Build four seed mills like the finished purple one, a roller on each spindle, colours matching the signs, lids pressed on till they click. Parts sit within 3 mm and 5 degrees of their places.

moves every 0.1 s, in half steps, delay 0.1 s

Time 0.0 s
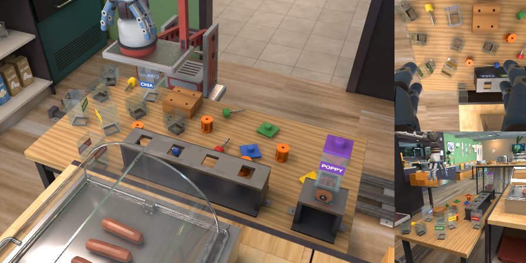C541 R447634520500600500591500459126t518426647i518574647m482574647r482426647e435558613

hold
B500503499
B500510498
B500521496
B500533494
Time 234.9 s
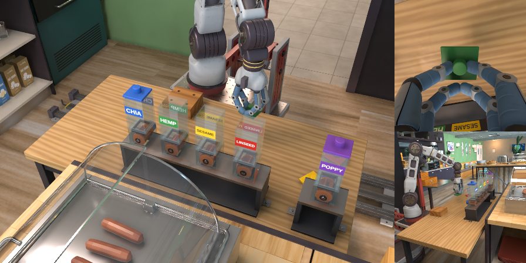C541 R534686491498600499581501441016t519484646i518516646m482506643r482494643e513584575

R428418481498492507500t500518492i500475488m500485492r500514492
R428416481498492507500t500519492i500473487m500484491r500516492
R427418476500492506500t500519491i500471486m500483490r500517491
R427420473498492507500t500517492i500474488m500485492r500514493
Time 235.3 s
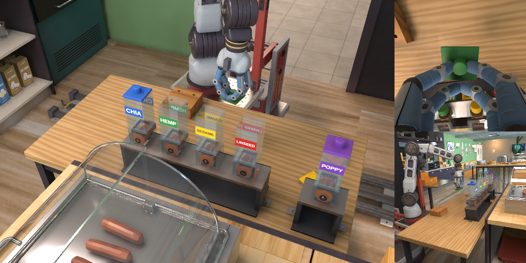C541 R520669486494600498584504446016t519484646i518516646m482505643r482494643e510583579

R426426464498490507500t500518492i500474487r500515492
R427430457498490507500i500473486m500484491
R429438444500492506500i500473487
R432442435498492507500m500485492
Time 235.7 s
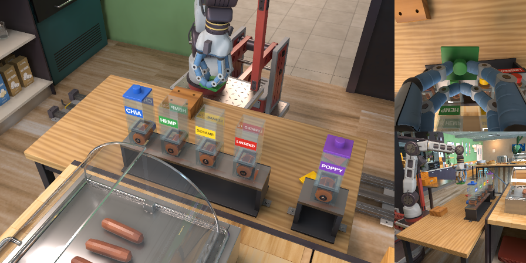C541 R505654479490599496587507452016t519484646i518516646m482505643r482494643e507584576

R433454423498492507500i500474487
R436460417498492507500
R439470411500494506500
R445474412499496504500
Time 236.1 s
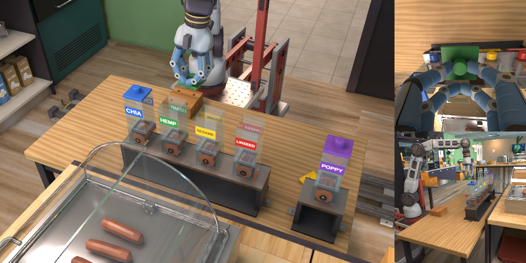C541 R491643465487599495590510457016t519484646i518516646m482505643r482494643e504588562

R452480422
R463486439499498501500
R478502466
R492516486
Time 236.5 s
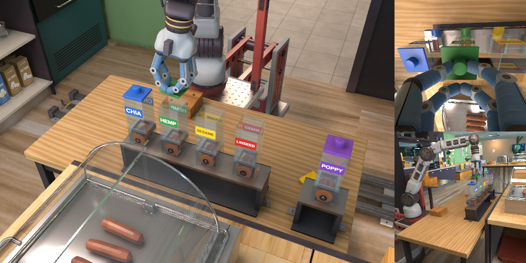C541 R481639449485599494590511458016t519484646i518516646m482505643r482494643e500597545

R499514499499500501500
Rt500515493i500478490m500489494r500511494
Rt500509496i500485494m500496498r500504498
Rt500508497i500488495m500499499r500501499
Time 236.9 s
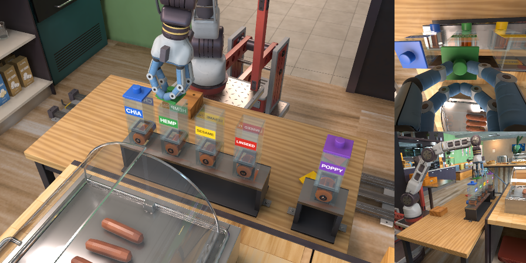C541 R480641447485599494590512459016t519484646i518516646m482505643r482494643e500597543

Ri500487495m500497499r500502499
R500506500499498501500t500510496i500486494m500495498r500504498
R501516501497494503500t500511496i500485494r500505498
R503520503
R506518503499496501500
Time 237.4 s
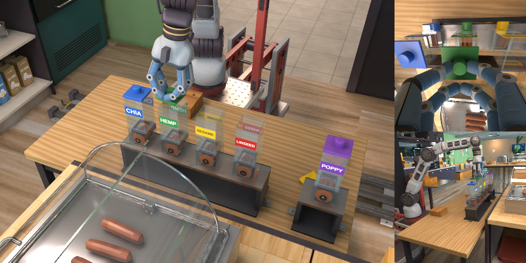C541 R480642447484598493591512460017t519483646i518516646m482506643r482493643e500597545

R507512502
R508504503
R508502503501500499500
R507502504501500496500
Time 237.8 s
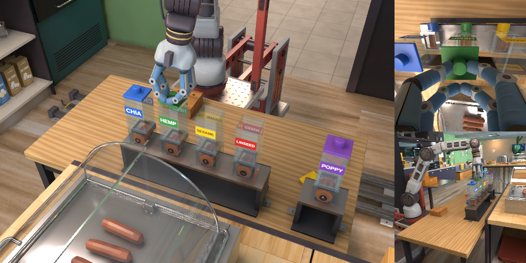C541 R481645448483598492592512462017t519483647i518516646m482506643r482493643e501596547

R503504500504500490500
R497506500506500486500
R493508496507500482500
R492506497506500480500
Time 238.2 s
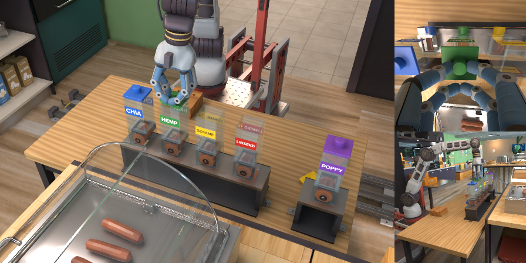C541 R482646448489599494592508462017t519483647i518516646m482506643r482493643e500597545

R490508496506500483500
R492506497
R493508498
R497502500
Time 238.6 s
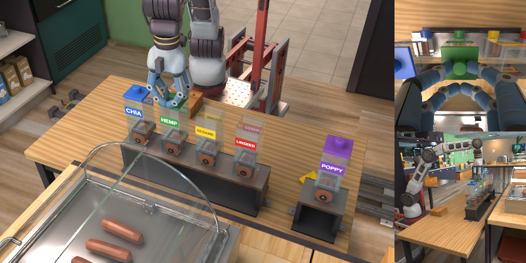C541 R480647447500600498592500462017t519483647i518516646m482506643r482493643e496599541

hold
Rt500511496i500484494m500494498r500506498
R500502500t500512495i500482493m500492496r500508497
R500504500t500513495i500481492m500491496r500509496
R500508500t500515493i500478490m500489494r500512494
R500516500t500517493i500475489m500486493r500514493
R500522500t500519492i500473487m500484491r500516491
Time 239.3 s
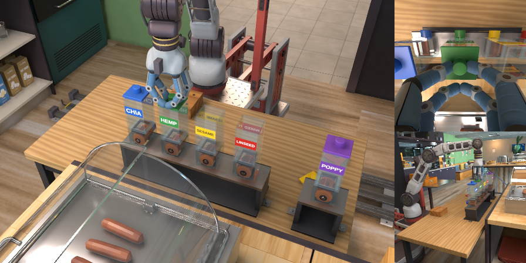C541 R480648447500600498592500462016t519484646i518516646m482505643r482494643e496599541

R499530499t500522490i500469484m500480488r500520488
R499534499
R499538499t500522489i500468483m500479487r500520488
Rt500523489i500465482m500477486r500523486
R500538497t500525488i500463480m500475484r500525484
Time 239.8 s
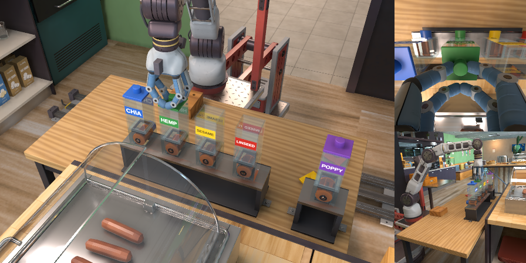C541 R480648448500600498592500462015t519485645i518516645m482505643r482494642e496599541

Rt500528485i500459476m500471480r500529480
Ri500458475m500470479
Rt500528485
Rr500530479
Rt500529484i500457474m500470478
R500526497
R500506497
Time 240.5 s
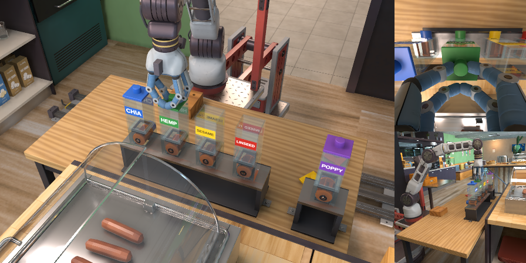C541 R480648448500600499592500462015t519486645i518516645m482504642r482495642e496600541

R501496499t500515494i500476490m500483491r500517491
R500494500t500500499i500499500m500499500r500501500
Rt500500499i500501500m500501500r500499500
R500498500t500500499
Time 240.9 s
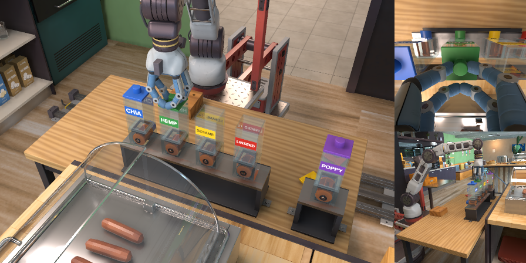C541 R480648447500600499592500462017t519484645i518517646m482505643r482494643e496600541

Ri500500499m500500499r500500499
Rt500500499i500500499m500500499
Rt500496500i500504499m500504500r500496500
Rt500492501i500506500m500511502r500489502
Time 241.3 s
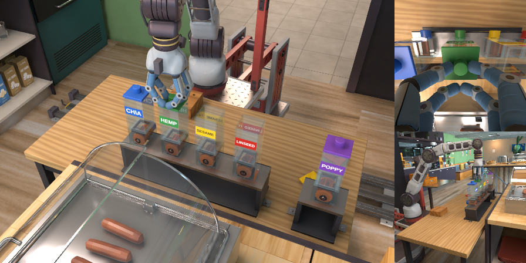C541 R480648447500600498592500462020t519483645i518519645m482507643r482492643e496599541

Rt500492502i500506501m500514503r500487503
Rt500496502i500503502m500512503r500489503
Rt500500501i500500501
Rm500504501r500496501
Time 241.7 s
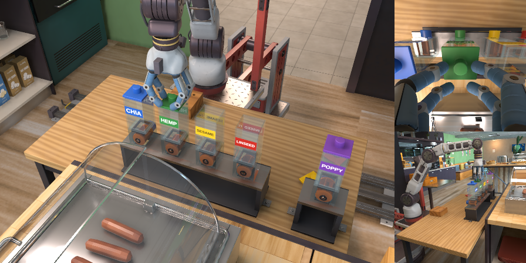C541 R480648447500600498592500462034t519475646i518525646m482519645r482480645e496599541

hold
hold
R500472500
R501444499m500501500
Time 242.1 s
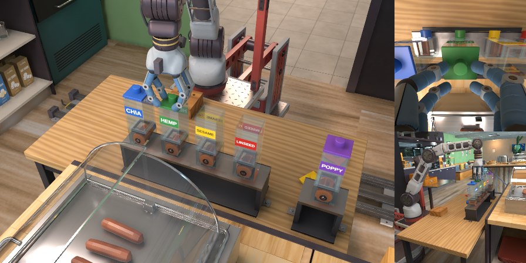C541 R480647447500600498592500462032t519476647i518524646m482523646r482477646e496599541

R508428500r500499500
R520438503500502500500t500499500i500501500m500501500
R542468509m500501500
R565502512500504500500m500501500r500499500
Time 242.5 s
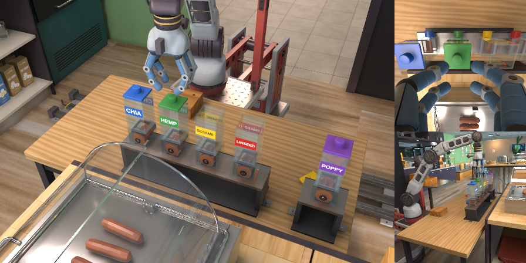C541 R483634448500600498592500461033t519476647i518524646m482524646r482476646e496601538

R586530517501504499500m500501500
R599544518501506499500t500499500i500501500m500501500r500498500
R603550520501508499500m500501500r500499500
R603550520500508500500m500501500r500499500
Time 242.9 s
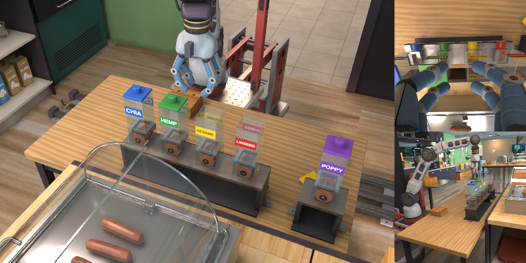C541 R500641451500600498591500458035t519475647i518525646m482525646r482475646e503597544

R602552516500508500500m500501500
R603552511500508500500
R602554504501508499500
R602552499501508499500
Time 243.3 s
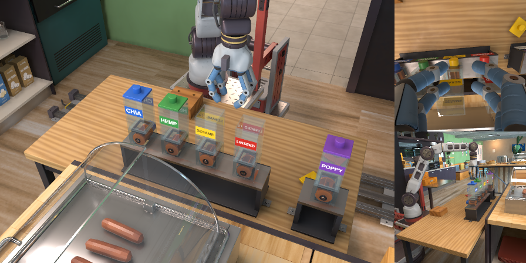C541 R521651454499600499588500453036t519474647i518526646m482526647r482474646e511594549

R601556492501508499500
R601558486500508497500
R599558479500508497500
R597558473500508500500
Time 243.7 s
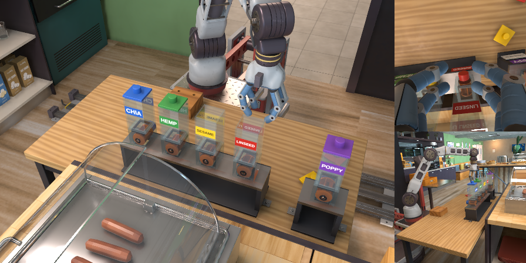C541 R542662452500600500585500448036t519474647i518526646m482526647r482474646e518597546

R594558467500508500500
R594558462500508497500
R593558457500508497500
R588562456500508500500
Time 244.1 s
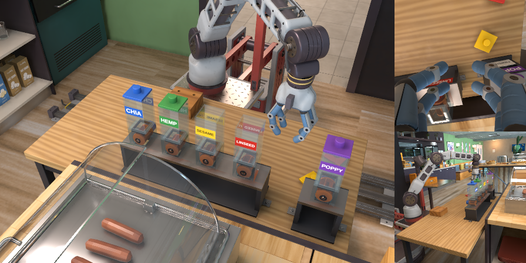C541 R561674446500600500582500443036t519474647i518526646m482526647r482474646e528605536

R578570460500508500500
R567582466499506499500
R544592477499504499500
R523596489
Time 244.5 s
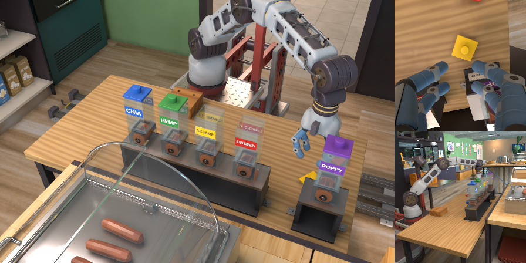C541 R576689438500600500579500439036t519474647i518526646m482526647r482474646e538618526

R504578496500502500500
R500556500
R500526500
hold
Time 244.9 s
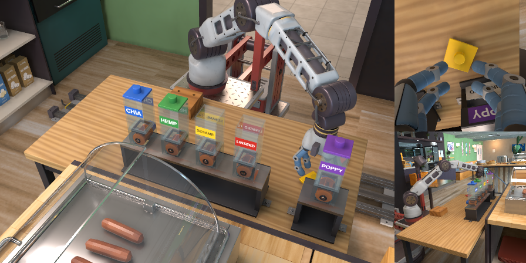C541 R578704437500600500579501438036t519474647i518526646m482526647r482474646e540623522

R500500500
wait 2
R500514503t500502500i500498500m500498500r500502500
R500530503t500506498i500492498m500491498r500508498
R500538503t500502500i500498500m500497500r500502500
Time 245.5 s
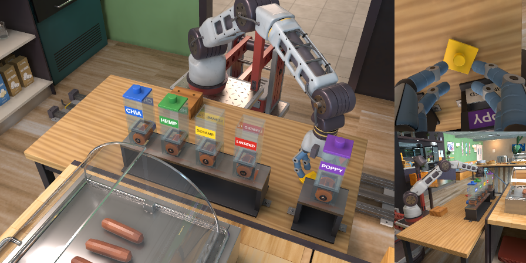C541 R578706438500600500579500438034t519476647i518525646m482525646r482475646e540623522

R500534500t500506499i500492498m500492498r500508498
R500526500t500499501i500501501m500501501r500499501
R500518500t500502501i500498501m500498501r500502501
Rt500503500i500498501m500498501r500502501
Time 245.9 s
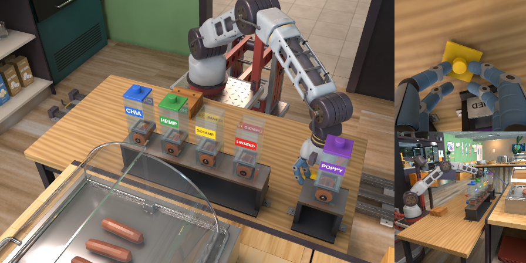C541 R578712438500600500579500438025t519479646i518520646m482519646r482480646e541624521

Rt500505500i500496500m500496500r500504500
Rt500505500i500495500m500495500r500505500
Rt500499500i500496500m500495500r500504500
Rt500506497i500491497m500492497r500508497
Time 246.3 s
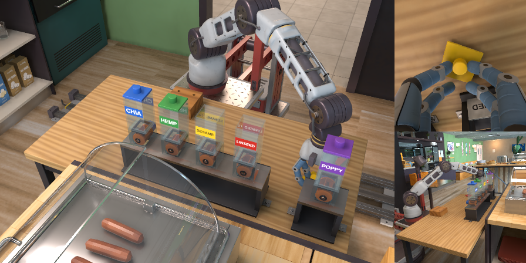C541 R578712438500600500579500438020t519482647i518518647m482516646r482484646e541624521

R500498500t500519491i500475488m500477488r500523488
R499478501t500529485i500463477m500466478r500535478
R493454504t500531483i500460474m500469479r500531479
R476436510500498500500i500459473
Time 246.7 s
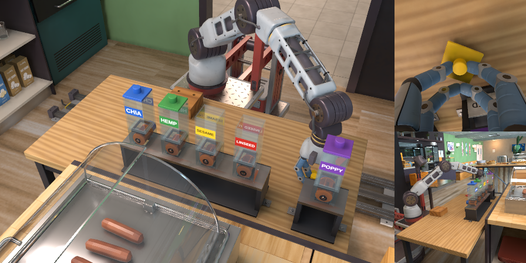C541 R578710438500600500579500438015t519485646i518516646m482505642r482495641e541624522

R456432518500496500500t500529484i500460474m500472481r500528481
R439422526499492501500t500528485i500461476m500473482r500527483
R432414533500486503500m500473483
R427408534500482506500t499527486i500462477r500526484
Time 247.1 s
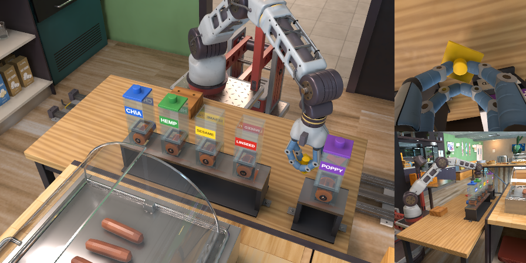C541 R568695442499600499581500441015t519485645i518516646m482505642r482495642e535615527

R427410531498480507500m500474484
R427410531498478507500t500526487i500463478m500475484r500525484
R427410531500478506500
R426410533501478507500t500525487i500464479m500476485r500524485
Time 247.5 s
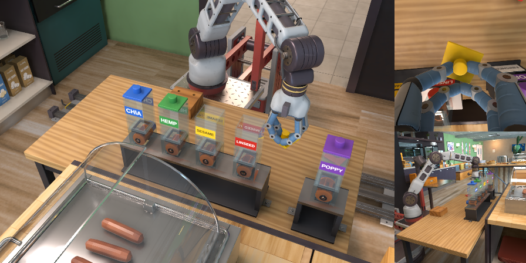C541 R553677448496600498589503454015t518485646i518516646m482505642r482495642e527604538

R426410533500478508500
R429410533500478508500
R427410531500480508500
R425412523501480507500
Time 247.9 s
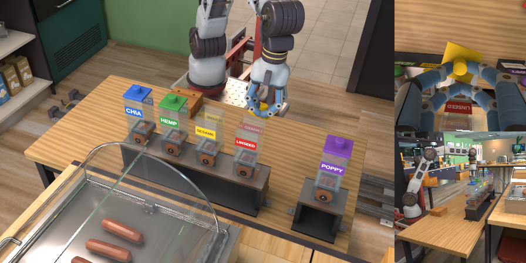C541 R538659455491600497595507468015t518485646i518516646m482505642r482495642e520596548

R421414513501478507500
R415426487501478507500t500524488i500465480m500477486r500523486
R414442461500478508500
R418466432501482507500
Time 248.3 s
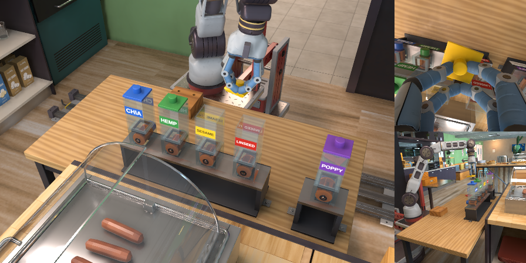C541 R522642455488599495598511483015t518485646i518516646m482505642r482495642e515593552

R428482417501486507500
R439496417501492504500
R454500433500494503500
R474512459
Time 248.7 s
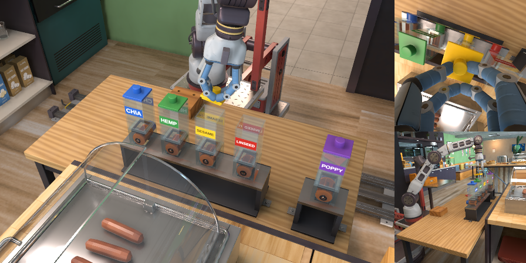C541 R508639440485599495599515492015t518485646i518516646m482505642r482495642e511603536

R489520480
R499516496
hold
hold
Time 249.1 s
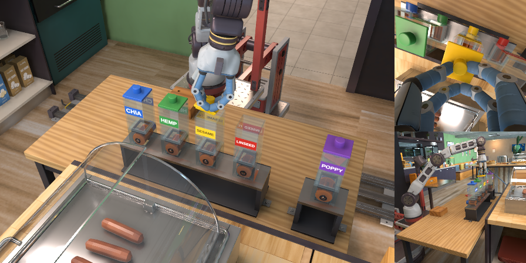C541 R505642436484599495599515493015t518485646i518516646m482505642r482495642e510608530

R500500500
hold
R500506500
R500516500500498500500
R500522500500496500500
